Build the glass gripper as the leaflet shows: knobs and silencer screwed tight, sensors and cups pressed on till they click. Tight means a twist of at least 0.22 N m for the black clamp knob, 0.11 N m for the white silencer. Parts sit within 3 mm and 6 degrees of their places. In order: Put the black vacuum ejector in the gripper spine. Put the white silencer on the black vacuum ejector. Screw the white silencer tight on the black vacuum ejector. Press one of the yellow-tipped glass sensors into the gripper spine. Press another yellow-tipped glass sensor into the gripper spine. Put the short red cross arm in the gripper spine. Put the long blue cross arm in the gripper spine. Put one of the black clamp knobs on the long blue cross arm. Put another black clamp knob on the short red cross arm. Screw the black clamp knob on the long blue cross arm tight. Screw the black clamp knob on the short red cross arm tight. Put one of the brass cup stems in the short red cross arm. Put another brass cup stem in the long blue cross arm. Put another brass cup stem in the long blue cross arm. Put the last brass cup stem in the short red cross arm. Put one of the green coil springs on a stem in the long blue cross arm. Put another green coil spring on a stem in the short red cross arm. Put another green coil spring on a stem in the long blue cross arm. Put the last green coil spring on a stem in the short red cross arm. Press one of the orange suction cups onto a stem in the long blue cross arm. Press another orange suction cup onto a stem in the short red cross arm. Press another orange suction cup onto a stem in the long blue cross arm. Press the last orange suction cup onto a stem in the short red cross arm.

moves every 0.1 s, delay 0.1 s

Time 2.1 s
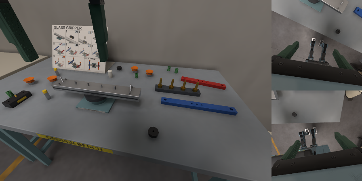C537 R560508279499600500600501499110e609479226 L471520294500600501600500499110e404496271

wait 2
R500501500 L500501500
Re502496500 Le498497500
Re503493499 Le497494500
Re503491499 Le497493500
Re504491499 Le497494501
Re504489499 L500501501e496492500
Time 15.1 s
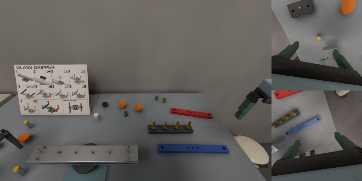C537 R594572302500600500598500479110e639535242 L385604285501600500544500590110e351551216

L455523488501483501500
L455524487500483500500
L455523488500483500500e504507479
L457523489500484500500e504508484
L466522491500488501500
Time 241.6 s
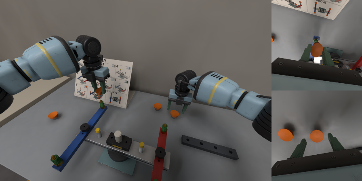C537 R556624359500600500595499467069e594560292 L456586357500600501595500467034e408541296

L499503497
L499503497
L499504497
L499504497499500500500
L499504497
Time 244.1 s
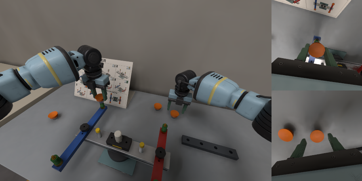C537 R556624359500600500595499467069e594560292 L455595354500600501595500467046e405546295

hold
hold
R500509499 L500500500499500500500
R500517498
R500520498
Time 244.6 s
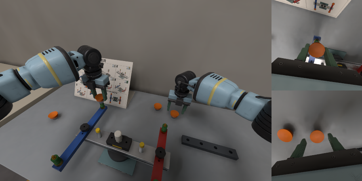C537 R556627359500600500595499468069e594561292 L455595354500600500595500467046e405546295

R499517499
R500510499
R500503500
hold
R500501500500500500461 L500500500500500500516
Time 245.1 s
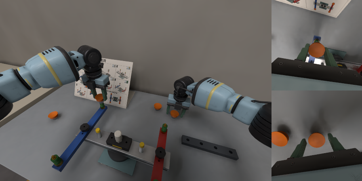C537 R556632358500600500595499468069e593564292 L455595354500600500595500467046e405546295

hold
hold
hold
hold
hold
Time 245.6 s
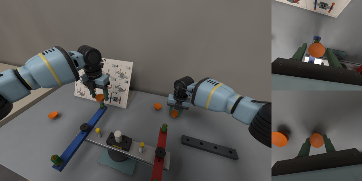C537 R556632358500600500595499468038e593564292 L455595354500600500595500467062e405546295

hold
hold
R498487497 L500491500
R495473493499500500495 L497482500
R490462485 L483478500
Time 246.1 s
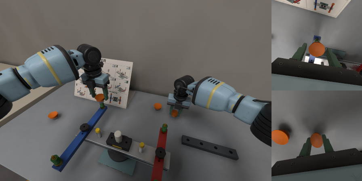C537 R555629357500600500595499468034e594564291 L455592354500600500595500467062e405545295

R484460476 L466482500500500500507
R480459472 L453491501
R478461470 L447502502e471499484
R478461469 L446513502
R479461469 L448519503
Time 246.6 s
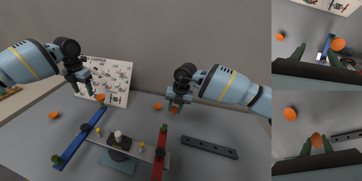C537 R546608344501600499595499467033e600555290 L434588355500600500595500467069e395543290

R479462468 L450527502
R478462468 L452529502501500501500
R476464467 L452531502
R476470467 L453531501e486510489
R481485472 L453531502
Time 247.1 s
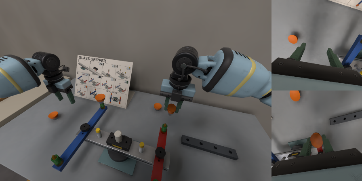C537 R534588327500600499595499467033e601546290 L407603357499600501594501467069e384550283

R487499480 L453530502
R493504490 L453531502
R497502497 L455529502
L464526502
L476522501
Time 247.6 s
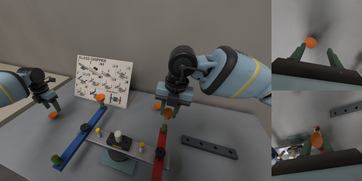C537 R529587320500600499594499467033e599545290 L382619358499600500594501467069e381556280

L489513501
hold
L500500500
hold
hold
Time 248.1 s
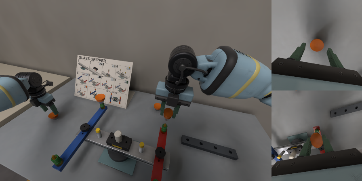C537 R529587320500600499594499467033e599545290 L378624358499600501594501467069e382559281

R499502499
R499503498501500500500
R499504498
R499504498
R499504497
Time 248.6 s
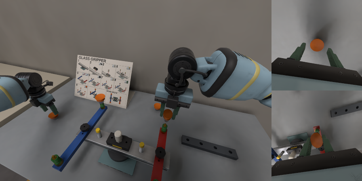C537 R529588319500600500595499467034e599545290 L378624358499600501594501467069e382559281

R499503497
R499503497
R499504498
R499505499
R500506499
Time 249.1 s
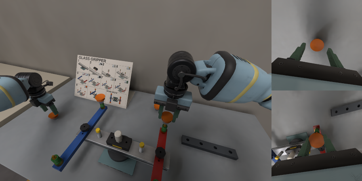C537 R528590318500600500594500467041e600546290 L378624358499600501594501467069e382559281

R500506500
R500505500
R500505500
R500505500
R500505500
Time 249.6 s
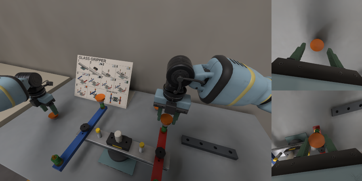C537 R528593318500600499595499467045e600548290 L378624358499600501594501467069e382559281

R500506500e502499499
R500506500
R500505500
R500505500
R500506500
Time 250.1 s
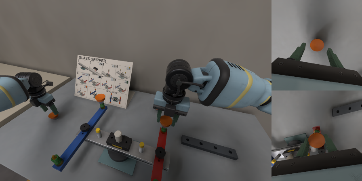C537 R528596318500600500595499467046e600548290 L378624358499600501594501467069e382559281

R500509500
R500511500
R500513500
R500500501
R500500501500500500500
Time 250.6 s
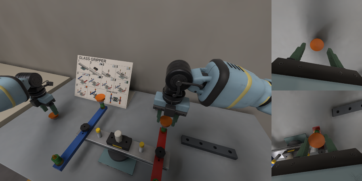C537 R528596318500600500595499467046e600549291 L378624358499600501594501467069e382559281

hold
hold
hold
hold
R499500500e501505502 L500510500e497509499
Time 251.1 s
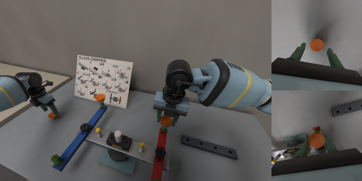C537 R528596318500600500595499467046e600549290 L378624358499600501594501467069e382559281

L501518500
L501521500
L500514502
R500500500500500501500 L500512499
hold
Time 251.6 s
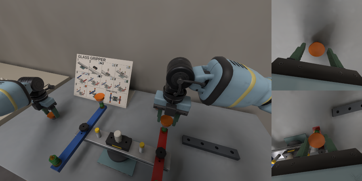C537 R528594317501600500594499467046e600548290 L378630357499600501594501467069e382562280

L500501500
R499500500500500500516 L500501500500500500461
hold
hold
hold
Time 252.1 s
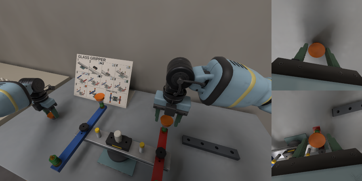C537 R528594317500600500594499467062e600548290 L378630357499600501594501467049e382562280

hold
hold
hold
hold
hold
R501491500 L502488497500500500495
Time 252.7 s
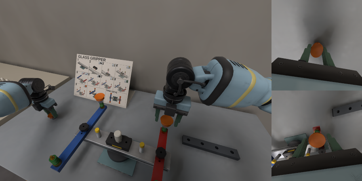C537 R528594317500600500594500467062e600548290 L378630357499600501594501467034e382562280

R503482499 L506476492
R512476497 L514471482
R524477494 L523472472500500499500
R536485492 L528473466
R545494490 L530475464e478488475
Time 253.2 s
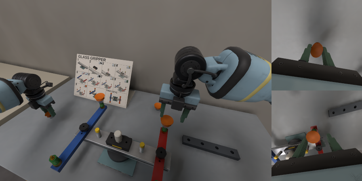C537 R533585315500600500594500467062e604544287 L384620350499600502594502467034e373558272

R548499489 L531477463e482488478
R548500489 L531477463
R548500489 L530477463
R549500489e532500463 L530477464
R549501488e529498461 L531477464
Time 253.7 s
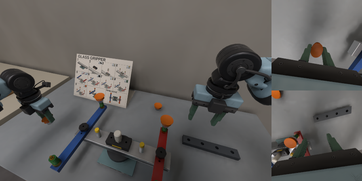C537 R558583310500600500594500467062e623545271 L399606330499600502594501467034e363552260

R549500489 L531477464
R548500489 L530477463
R547501489 L530477464
R539500491 L531477464
R528500494 L531476464498500500500
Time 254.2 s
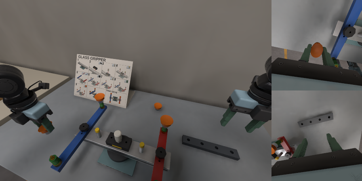C537 R584584304500600499595500467062e637546250 L415594311500600502595501467034e360549255

R515500497 L531477464
L530478465
R500500500 L524489472
L516501481e502495504
L509504490
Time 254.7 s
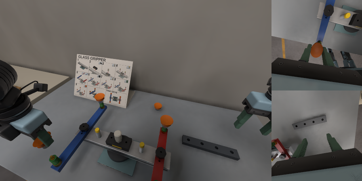C537 R592584302500600499594500467062e640546243 L430584292500600501595501467034e362545258

hold
L501500500
hold
hold
L500501499
L500503498
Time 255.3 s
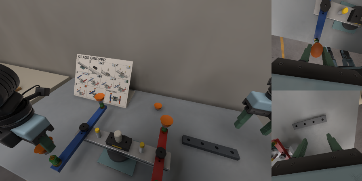C537 R592583302500600499594500467062e640546243 L433585289500600501595500468034e362544258

L499504497
L499503497
L499503498
L500503498
L500503498
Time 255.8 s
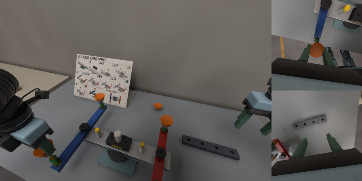C537 R592583302500600499594500467062e640546243 L432586288500600500595500467038e362545258

L499503498
L499504498
L500505499
L500506500
L500506500
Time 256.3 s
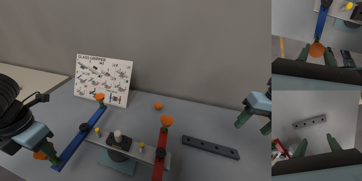C537 R592583302500600499594500467062e640546243 L432589287500600500595500467044e361546257

L500505500
L500505500
L500506500
L500506500
L500506500
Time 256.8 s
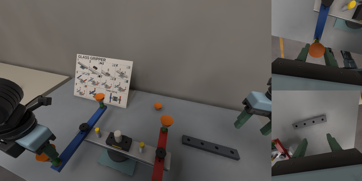C537 R592583302500600499594500467062e640546243 L432592287500600500595500467046e361547256

L500505500
L500505500
L500506500
L500509500
R500500501 L500511500
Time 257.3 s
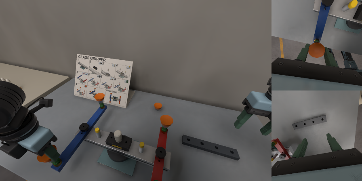C537 R592584302500600499594500467062e639546244 L432593288500600501595500467046e361548257

L500500501500500500500
L500500500
hold
hold
hold
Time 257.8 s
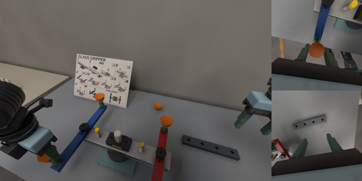C537 R592583302500600499594500467062e640546243 L432593287500600501595500467046e361548256

hold
L500500500499500500516
hold
hold
hold
L500499500
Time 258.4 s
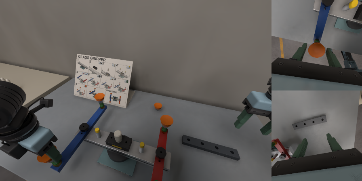C537 R592583302500600499594500467062e640546243 L432593287500600500595500467062e361548256

L500492500
L500484500499500500500
L500481500
L500482500
L501488500
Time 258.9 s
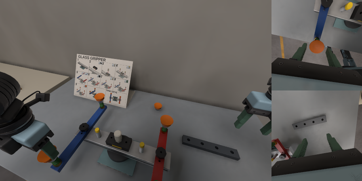C537 R592583302500600499594500467062e640546243 L432587287500600500595500467062e362546257

hold
hold
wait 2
B501502499
B502505498
R499500500 B502508497
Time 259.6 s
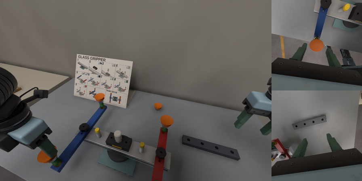C537 R592583302500600499594500467062e639546244 L432585287500600500595500468062e362545258

B503511496
B504514495
B505517494
B506519493
B507521491
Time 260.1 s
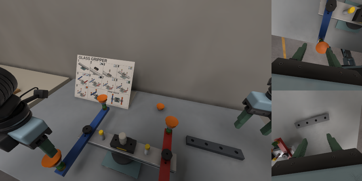C537 R592583302500600499594500467062e640546243 L432585287500600500595500468062e363545257

B507524490
B508526490
B509528490
B510530489
B510532488
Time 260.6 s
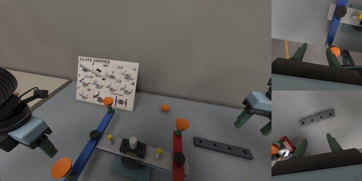C537 R592583302500600499594500467062e641546243 L432585287500600500595500468062e363545257

B510533487
B511535486
B511536486
B512538486
B512538485
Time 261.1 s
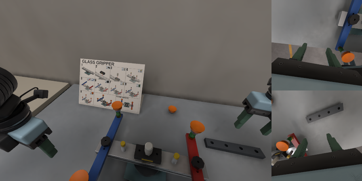C537 R592583302500600499594500467062e641546243 L432585287500600499595500468062e364545257

B512539485
B513540485
B513540485
B513540484
B512540484
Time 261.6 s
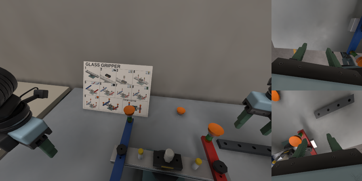C537 R592583302500600499594500467062e642546243 L432585287500600499595500468062e364545256

B512539485
B512539485
L500500500 B512538485
B512537485
B512536486
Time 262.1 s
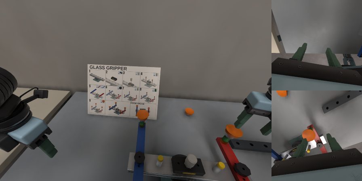C537 R592583302500600499594500467062e642546243 L432585287500600499595500468062e364545256

B511535487
B510534487
B510532488
B510530489
B509528489
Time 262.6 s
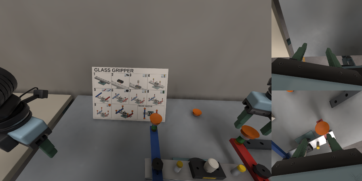C537 R592583302500600499594500467062e641546243 L432585287500600500595500468062e364545257

B508526490
B507524491
B506521492
B506519492
B505516494
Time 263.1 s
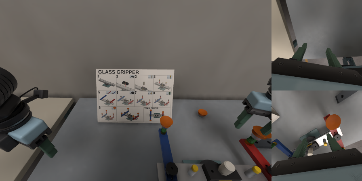C537 R592583302500600499594500467062e641546243 L432585287500600499595500467062e363545257

B504514495
B503511496
B503508497
B502505498
hold
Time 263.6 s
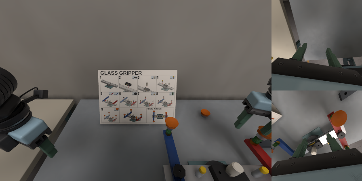C537 R592583302500600499594500467062e640546243 L432585287500600500595500467062e362545258

hold
hold
R502506511500502500507
R504514524500503500500
R505521535500505500500
